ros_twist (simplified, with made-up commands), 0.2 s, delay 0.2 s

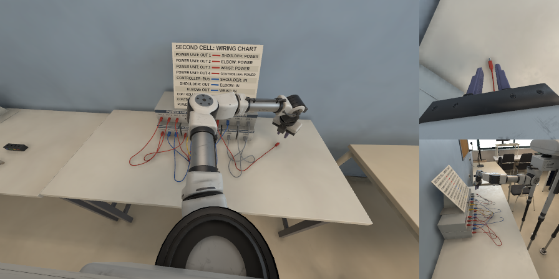R 782 -327 99, 25 -25 -94, -69 -73 1, 27. Base. Head 5 49. Camera 248 7 626, 66 6 -75, 9 -100 0

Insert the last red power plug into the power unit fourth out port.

twist: {linear: {x: -0.001, y: 0.001, z: -0.064}, angular: {x: 0.00, y: 0.00, z: 0.00}}
gripper: {position: 0.027}
cmd_vel: {linear: {x: 0.000, y: 0.000}, angular: {z: 0.00}}
head: {pan: 0.00, tilt: 0.00}
